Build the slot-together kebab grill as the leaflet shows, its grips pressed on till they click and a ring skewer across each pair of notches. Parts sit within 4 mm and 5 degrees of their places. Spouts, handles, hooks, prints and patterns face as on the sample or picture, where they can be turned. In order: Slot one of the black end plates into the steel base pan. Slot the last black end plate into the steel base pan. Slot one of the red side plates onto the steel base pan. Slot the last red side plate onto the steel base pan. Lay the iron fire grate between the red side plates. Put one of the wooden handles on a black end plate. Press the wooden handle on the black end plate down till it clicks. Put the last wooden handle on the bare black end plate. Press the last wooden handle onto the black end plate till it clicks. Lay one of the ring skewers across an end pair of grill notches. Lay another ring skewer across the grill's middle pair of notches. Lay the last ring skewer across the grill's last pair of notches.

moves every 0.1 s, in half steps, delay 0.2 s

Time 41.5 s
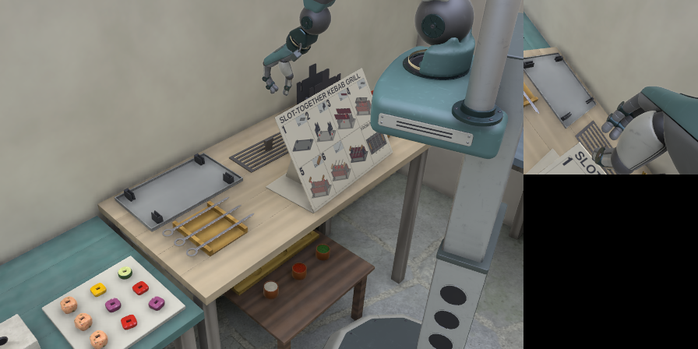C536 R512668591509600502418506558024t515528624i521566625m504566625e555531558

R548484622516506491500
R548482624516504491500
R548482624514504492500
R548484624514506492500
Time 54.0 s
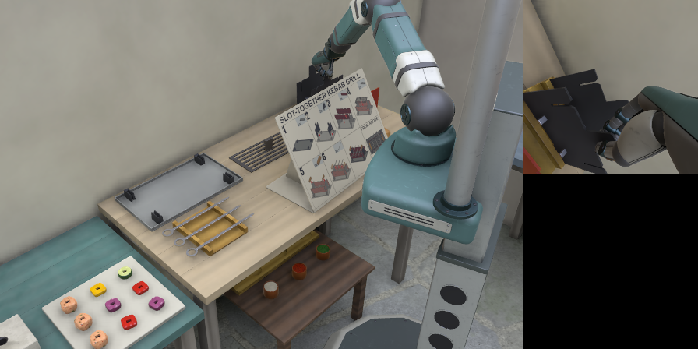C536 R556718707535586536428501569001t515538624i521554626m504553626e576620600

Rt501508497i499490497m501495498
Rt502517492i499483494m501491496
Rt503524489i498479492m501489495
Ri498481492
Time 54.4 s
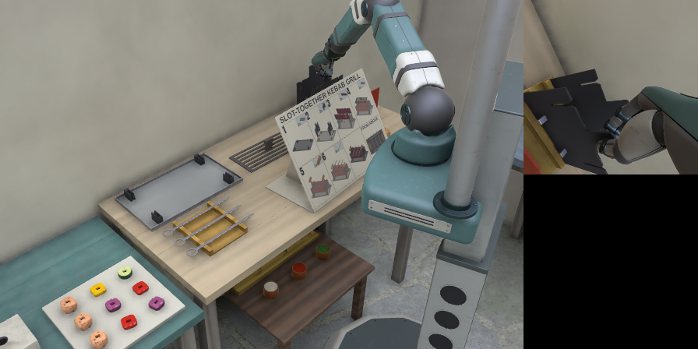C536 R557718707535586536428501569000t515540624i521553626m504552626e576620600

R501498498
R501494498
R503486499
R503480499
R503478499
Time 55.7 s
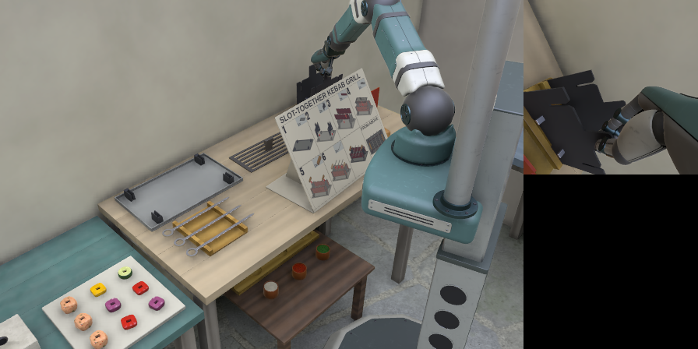C536 R556717708535586536428501569000t517539624i523552626m504551626e576620600

hold
R499486497
hold
R501490498t500524489
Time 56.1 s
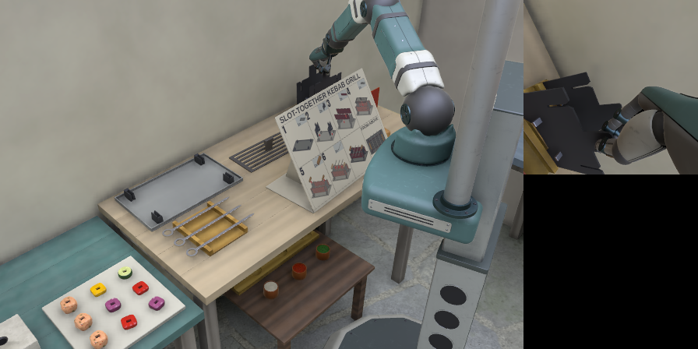C536 R555715709535587536428501569000t517539624i523552626m504551626e576620600

R501474498
R500456496
R492440488500498500500
R480432478501494498500
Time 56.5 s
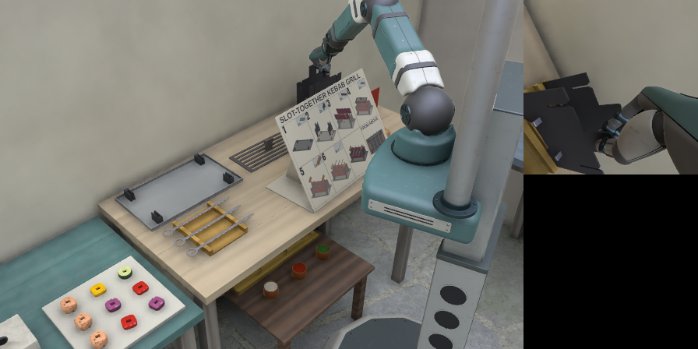C536 R555714709535587536428501569000t517539624i523552626m504551626e576618599

R457438454500488496500
R434450431498482495500
R416464416496478492500
R411472412496476492500
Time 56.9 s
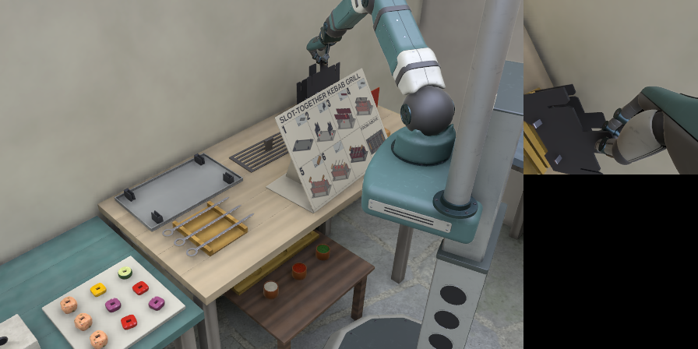C536 R548703703534586538423502564000t517539624i523552626m504551625e573607593

R408480408498476493500
R406486408498476495500
R407490406498474495500
R406492408498474493500
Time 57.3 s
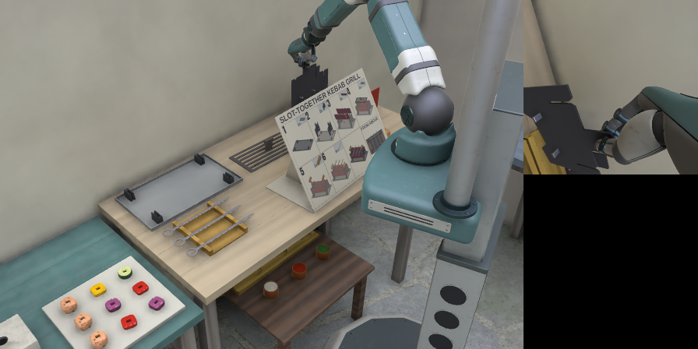C536 R530699685532585543414507550000t517539624i523552626m504551625e567598583

R406494408498474493500
R407496406496474494500
R407498406496474494500
R406498408498474495500
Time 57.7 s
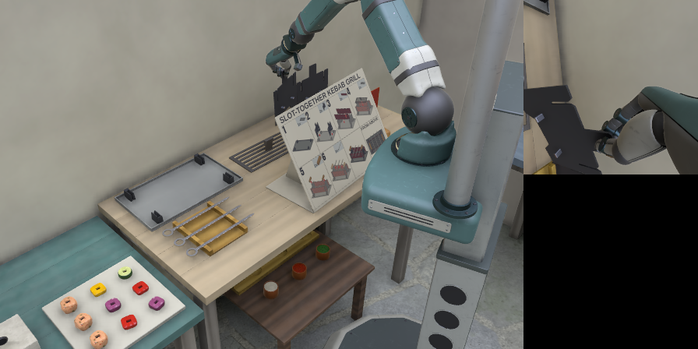C536 R510699666527584547406512533000t517539624i523552626m504551625e560594575

R406500408498474495500t499524489m500493496
R407500406498472495500
R407502406500472496500
R409502406500474496500
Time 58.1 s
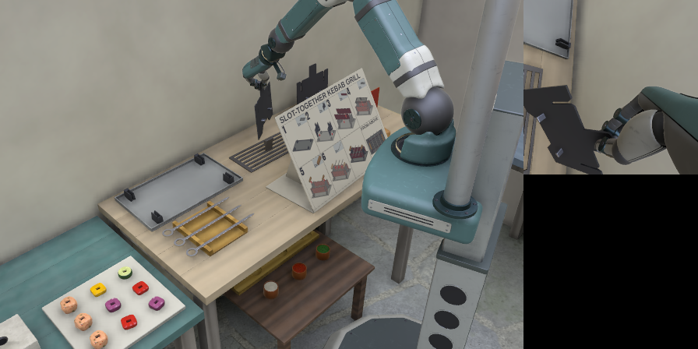C536 R491700648521584550402516514000t517539624i523552626m504550625e553593568

R409502406498474495500
R407502406498474493500
R407502406500472496500
R409502406500472496500t498524489i497482491
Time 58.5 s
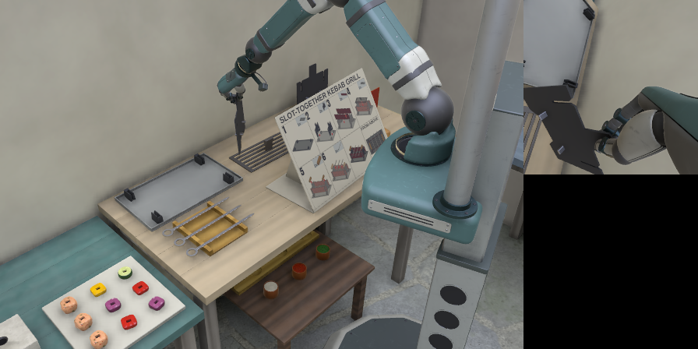C536 R472702629514584553402520495000t517539624i523552626m503550625e544595562

R409502406500474496500
R408502408502474494500
R411502407502472494500
R409500406502474494500
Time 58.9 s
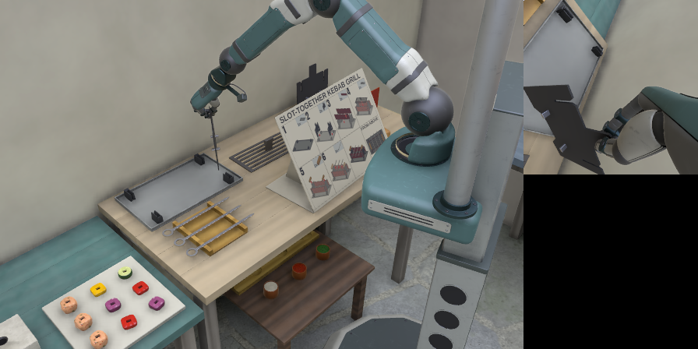C536 R452704610507583555406523476000t517539624i520552626m503550625e535600556

R411500407502474494500
R411502407504474495500
R411502407504474495500t497524489
R410502409504474495500
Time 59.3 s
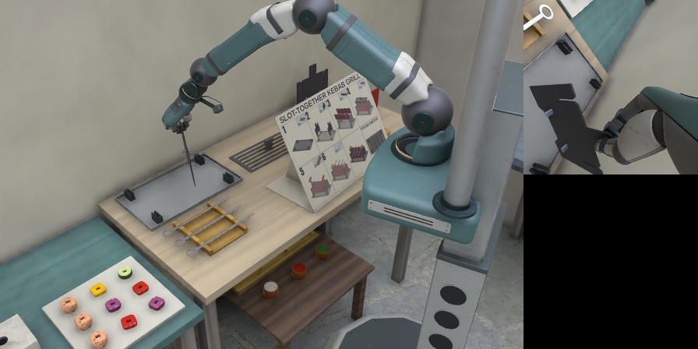C536 R433706592500582557413528459000t517539624i519553626m503550625e525608549

R413500412504474495500
R418500416505476498500
R429496427505478498500
R441496440503482499500
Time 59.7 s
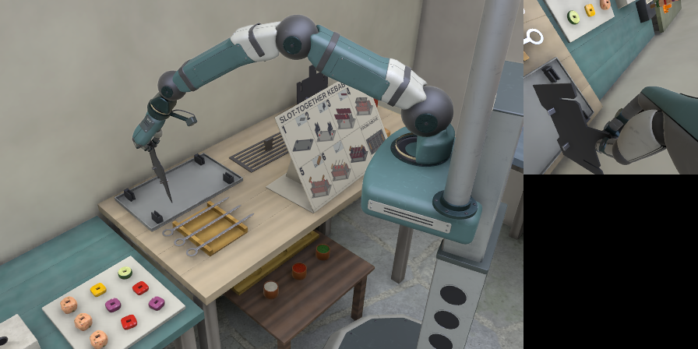C536 R412709571491581558425533443000t516540624i519553626m503550625e516622542

R458492457503488499500
R474492473502492501500
R488490487t496524489i500480491
hold
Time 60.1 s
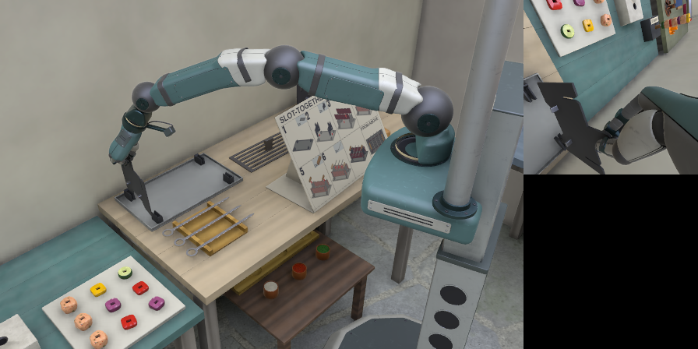C536 R402710562487580558431536437000t516540624i519553626m503550625e511634537

hold
hold
hold
hold
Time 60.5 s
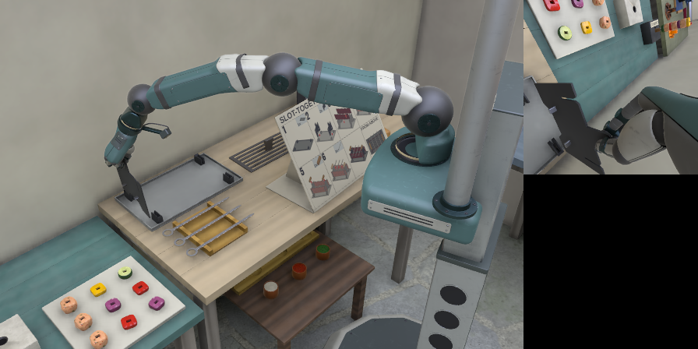C536 R401710561486580559432535436000t516540624i520553626m503550625e511635537

R503488503
R502486505t495524488m501495497
hold
hold
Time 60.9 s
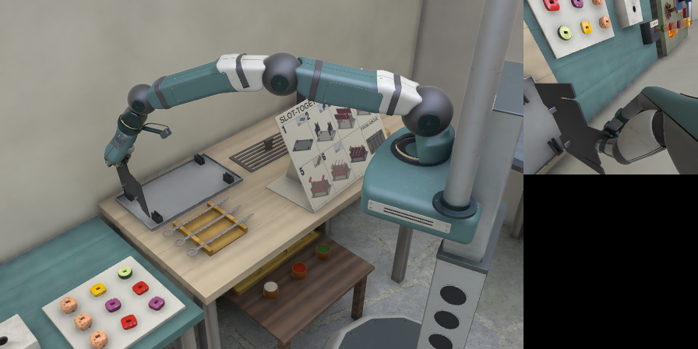C536 R401709561486580559432535436000t516540624i520553626m503550625e511635537

hold
R508498503503494497500
R511502504507488494500
R511506506507486492500
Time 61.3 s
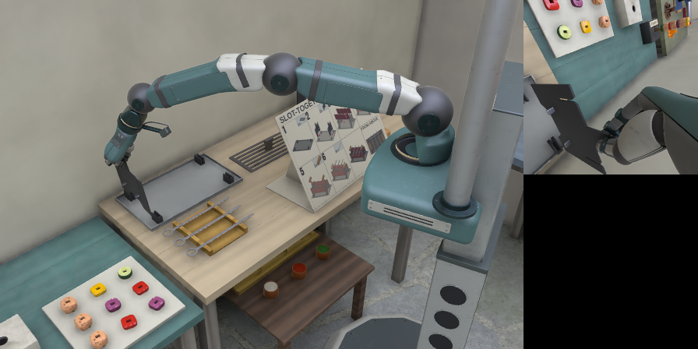C536 R401709561486580559432535436000t516540624i520554626m504551625e511635537

R511504506507488494500
R507500505
R504492501503498499500
R504492501t495523489
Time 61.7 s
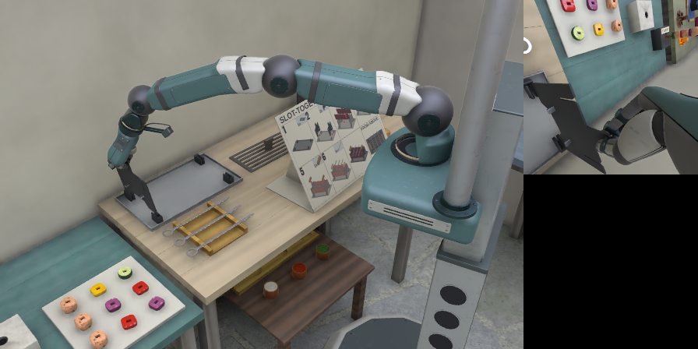C536 R402712562485578561439542432000t516540624i520554626m504551625e510636538

hold
hold
R507490505
R508488507499504502500
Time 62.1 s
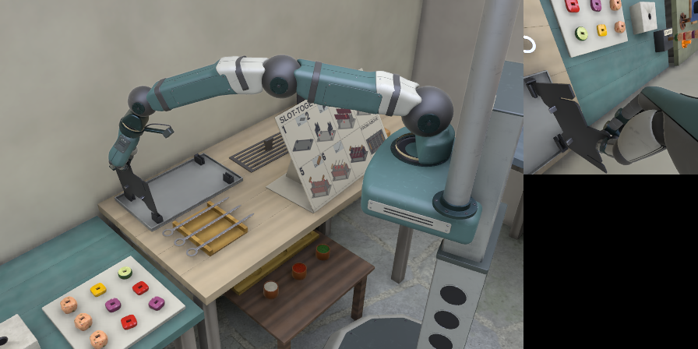C536 R402712562485578561440542432000t515540624i520554626m504551625e510637538

R509488510
R509488510499504502500
hold
R503490503
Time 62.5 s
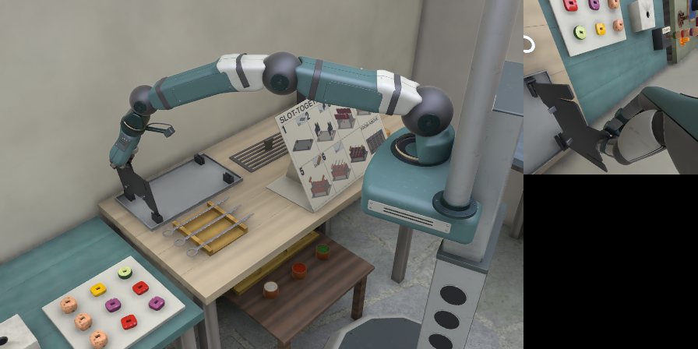C536 R404712563485578561438541433000t515540624i520554626m504551625e511634538

hold
hold
R503492503500502500500
R502494505499504502500
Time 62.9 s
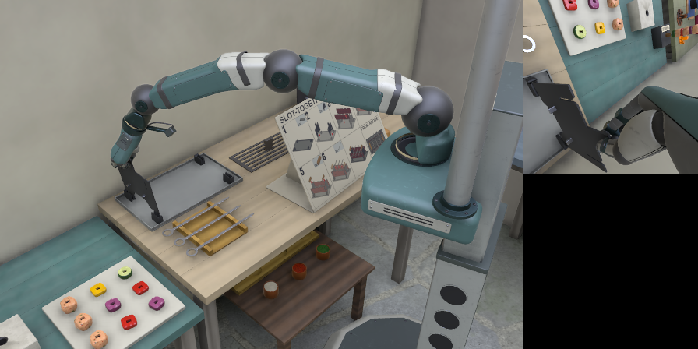C536 R404711564485578561437540433000t515540624i520554626m504551625e511634538

R502496505
R503496503
R504498501
R504500501
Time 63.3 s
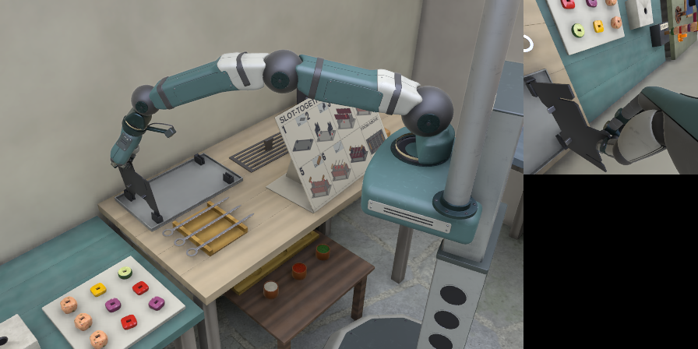C536 R403712564486578561436539434000t515540624i520554626m504551625e511634538

R504502501
R504500501
R504498501
hold
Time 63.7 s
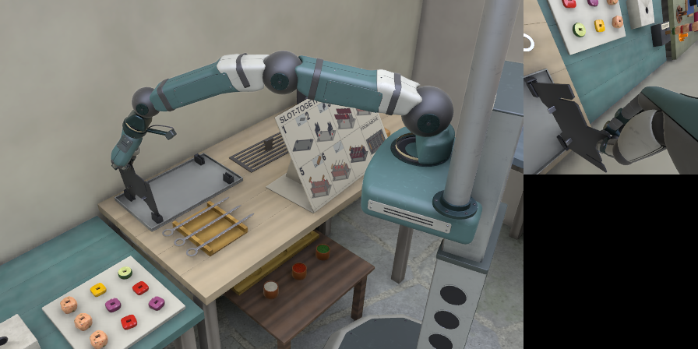C536 R404714564486578561436539434000t515540624i520554626m504551625e511635538

hold
R508496507500502500500
R517498513499506504500
R520500516500508506500
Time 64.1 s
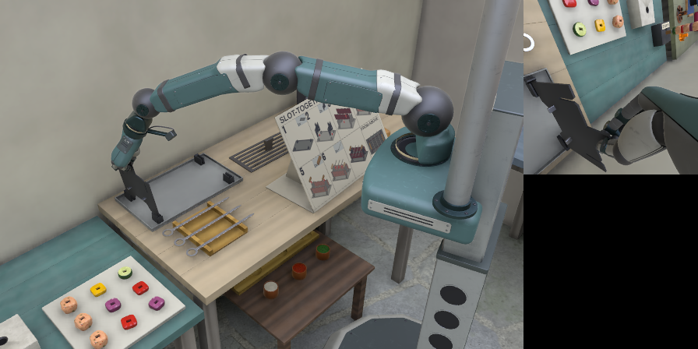C536 R404714564486578561435539434000t515540624i520554626m504551625e511634539

R520504514500506506500
R511502510501504503500
R507506505
R503508503
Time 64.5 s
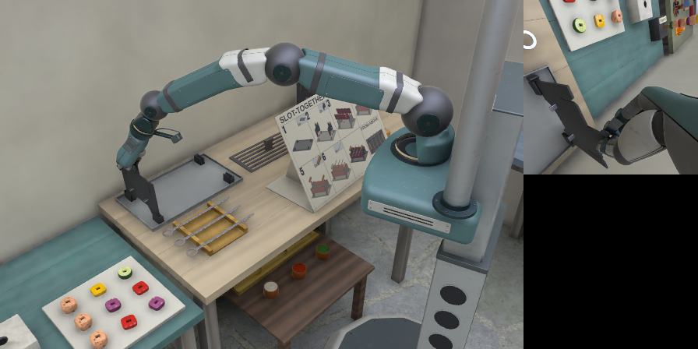C536 R407716567486578560431536437000t515540624i520554626m504551625e512630540

R505508504
R505500504
hold
hold
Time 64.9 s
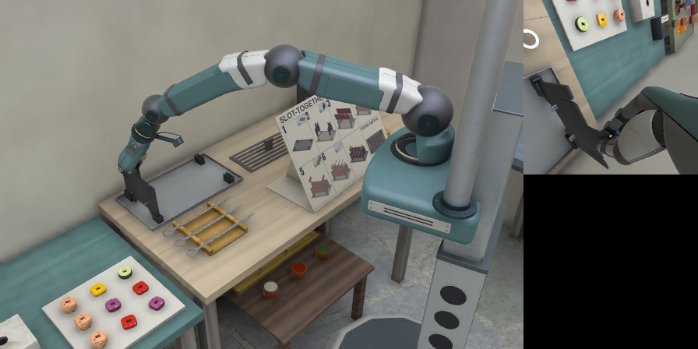C536 R407719567486578560431536437000t514540624i520554626m504551625e512631540

R503494499
hold
R502494501
hold
R502498505500500500500t497520491i499482492m501495498
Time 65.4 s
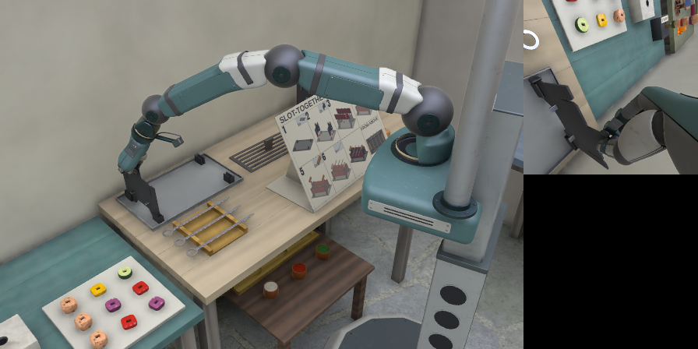C536 R407719566486579560431536437000t514540624i520554626m504551625e512631540

R502500505t498509497i500492497m500498499
R504502508t500499500i499501500m500501500
Rt498498500i497503500m499504500
Rt499496499i499505500m500506500
R501502503500500500500t499490499i500514500m500513500
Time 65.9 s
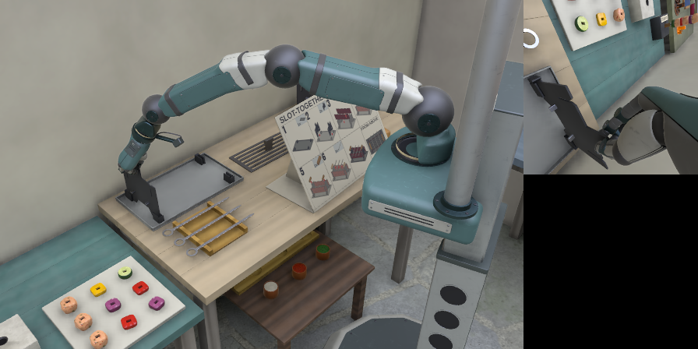C536 R407719567486578560431536437002t515537625i521555626m504552625e512631540

Rt500490499i500512499m500511500
Rt500495500i500507499m500507500
Ri500500499
Ri500498500
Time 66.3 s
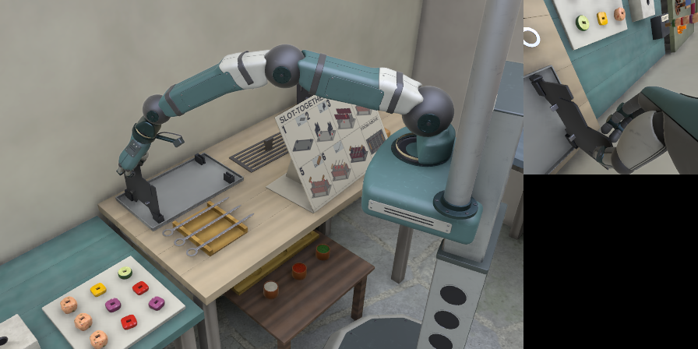C536 R407719567486578560431536437023t515528624i521566625m503564625e512631540

hold
hold
R500498500
R500494500
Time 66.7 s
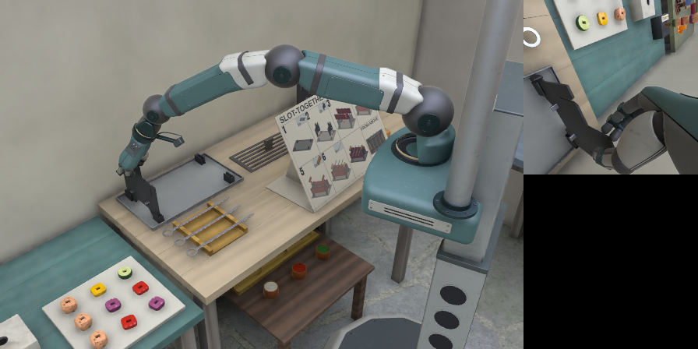C536 R407719567486578560431536437021t515529624i521565625m504564625e512631540

R500488500
R502472501
R502456501
R500462500
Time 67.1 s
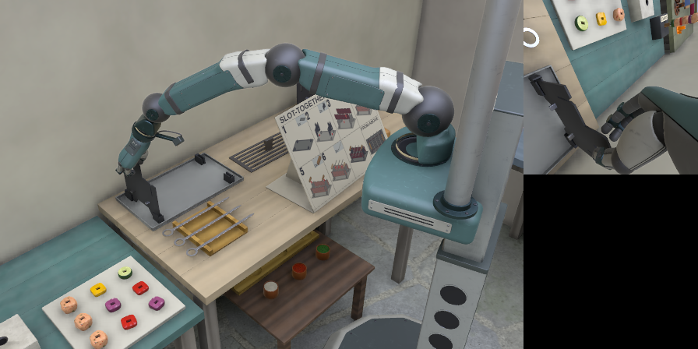C536 R407716567486578560431536437021t515529624i521564625m504564625e513630540

R500482500
hold
hold
hold
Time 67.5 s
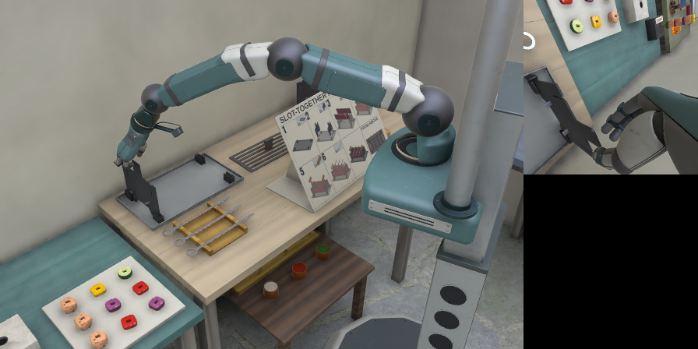C536 R407712567486578560431536437021t515529624i521564625m504564625e513627540

hold
R498500499
R499502497
hold
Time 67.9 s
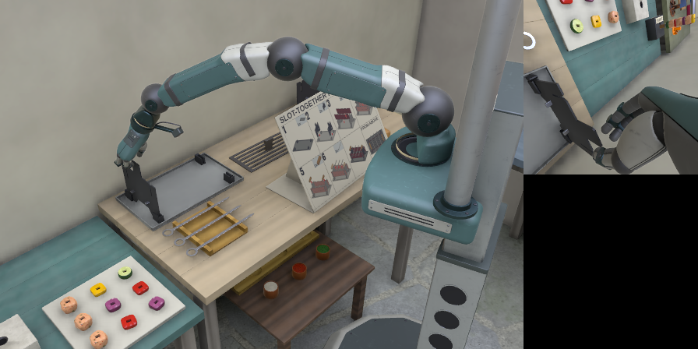C536 R407712567486578560431536437021t515529624i521564625m504564625e513627540

hold
R500500500
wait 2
R503492503500502500500
R509480510
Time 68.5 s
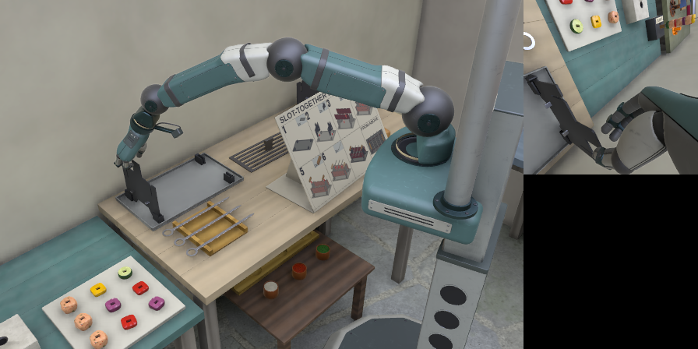C536 R407712567486578560431536437021t515529624i521564625m504564625e513627540

R523470525499508502500
R539470544497512503500
R555474565497518503500
R568478581497522503500t500498500i500502500m501502500
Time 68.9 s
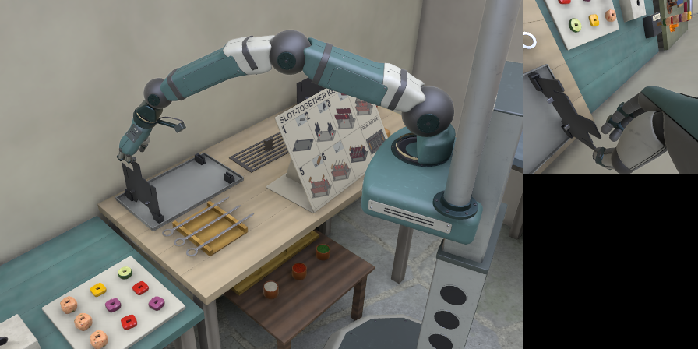C536 R412707572488579560427534440021t515529624i521564625m504564625e516620542

R579484591496526505500
R584488595496526505500
R583492597496526505500
R583494597496528505500
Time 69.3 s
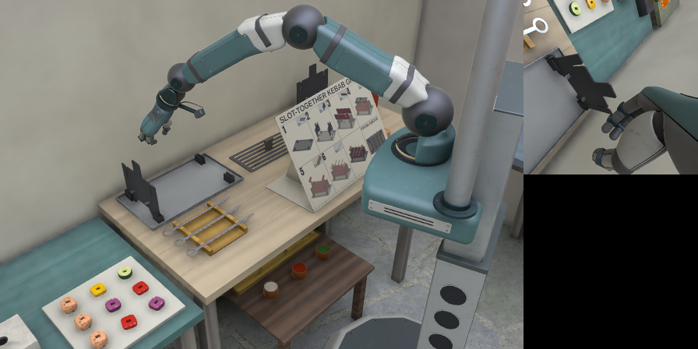C536 R427704589495580560417530453024t515527624i521566625m504566625e525608548

R585498598498528506500
R585498600498526506500
R585500600498526506500
R585502600498526506500
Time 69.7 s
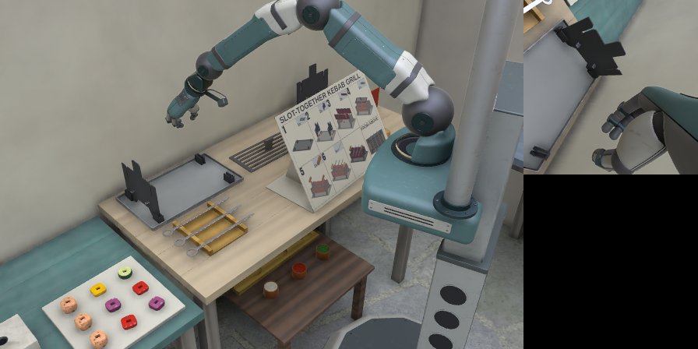C536 R445703609503581558408525470025t515527624i521566625m504566625e533602556

R587504598500526504500
R587502598500526504500
R585502598500528506500
R585504600500528506500
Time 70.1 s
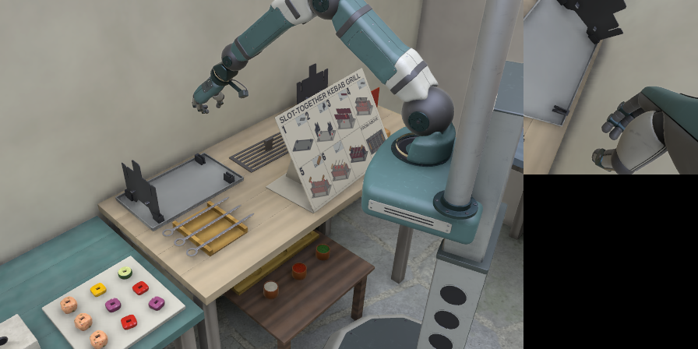C536 R463703629511582556403521488025t515527624i521566625m504566625e541599564

R585504600500526504500
R587506598500526504500
R587506598500526506500
R587506598502526507500
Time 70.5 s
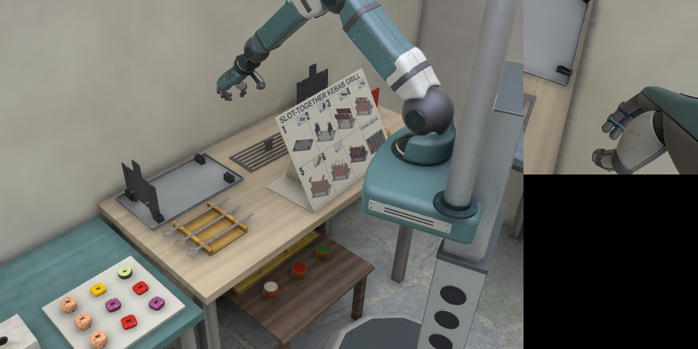C536 R480704649518583553402517507025t515527624i521566625m504566625e547600572

R585504598502526507500
R586504596500526506500
R588504597500526506500
R587506598502526507500
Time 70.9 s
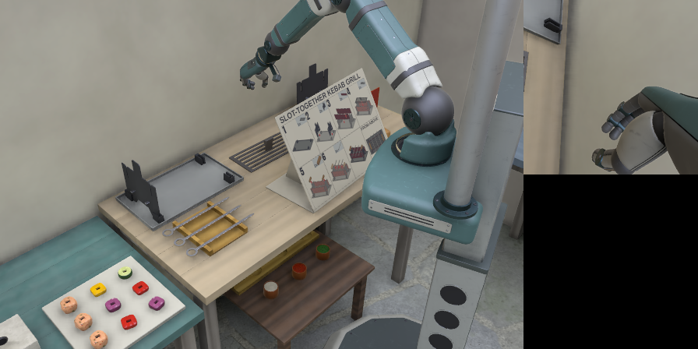C536 R498706669524584549404513526025t515527624i521566625m504566625e554603580

R587506598502526507500
R587506598502526507500
R586504596504524508500
R586504596504524508500
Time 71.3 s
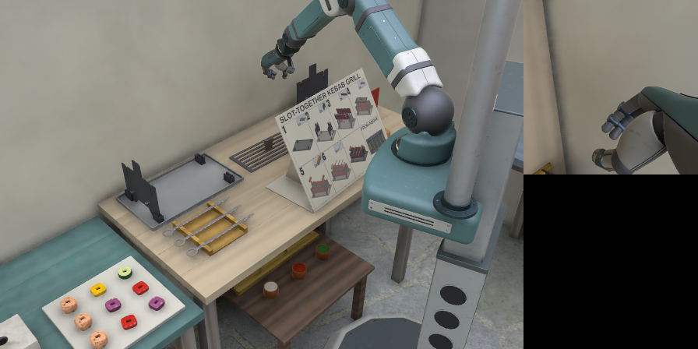C536 R516707689529585544411508544025t515527624i521566625m504566625e560610590

R585504593504524508500
R584504591502524507500
R573504580502520507500
R560504567502518507500
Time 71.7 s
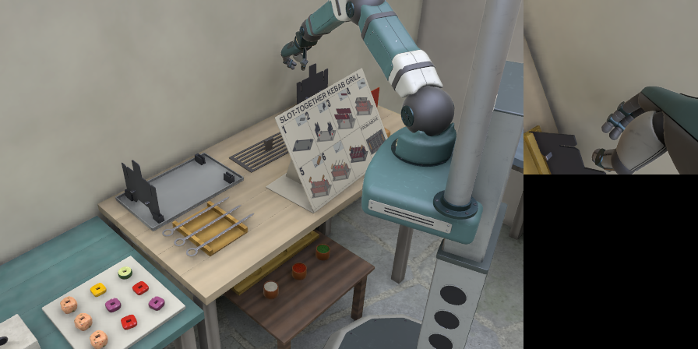C536 R533708708532586540419503559025t515527624i521566625m504566625e567621598

R547502552502514505500
R534500536503510503500
R518500520
R510502508502502501500
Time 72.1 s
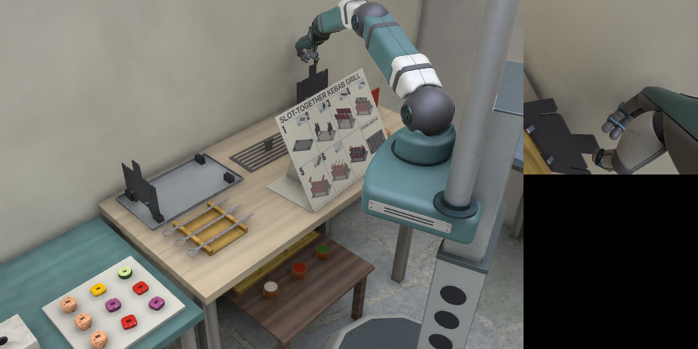C536 R543708720532587537426499567025t515527624i521566625m504566625e572631603

hold
R500500500
hold
R498506499
R498518499
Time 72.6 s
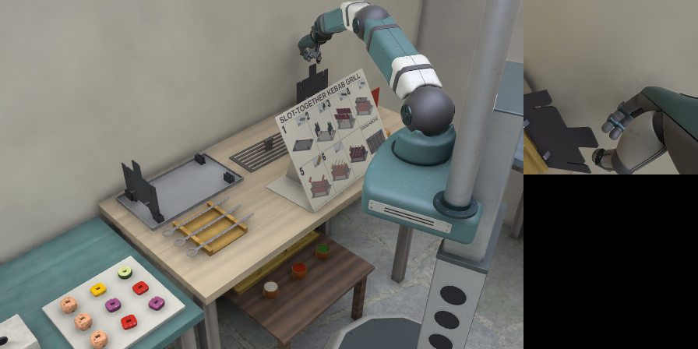C536 R544709721532587537427498568025t515527624i521566625m504566625e572632604

R498530499
R500536500
R500534500
R500528500
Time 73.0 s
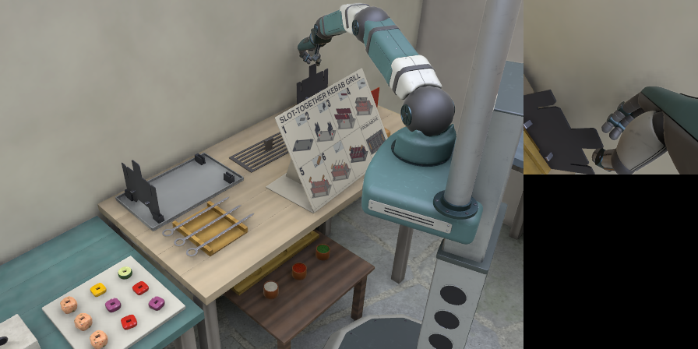C536 R544713721532587537427498568025t515527624i521566625m504566625e572635604

R500518500
hold
hold
Rt500504500i500495500m500496500
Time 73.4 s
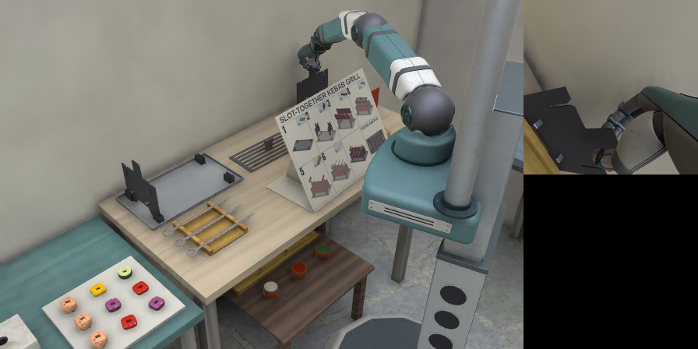C536 R544718721532587537427498568025t515527624i521566625m504566625e572638605

hold
Ri500495500m500496500
Rt500503500i500495500m500495500
Rt500503500i500495500
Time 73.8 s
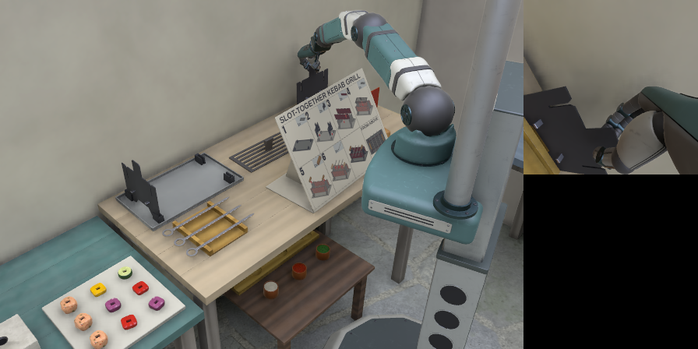C536 R544718721532587537427498568017t515530624i521562625m505562625e572638605

Ri500495500m500495500
Rt500503501i500494500m500495500
Rt500503501i500494500m500495500
Rt500504500i500494500m500495500
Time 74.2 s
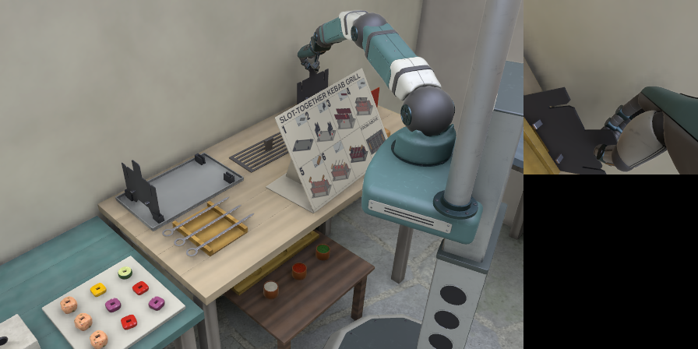C536 R544718721532587537427498568009t515533624i521556626m505557625e572638605

Rt500506500m500495500
Rt500506499
Rt501505498i500494498m500499499
Rt502515494i499487495m500496497
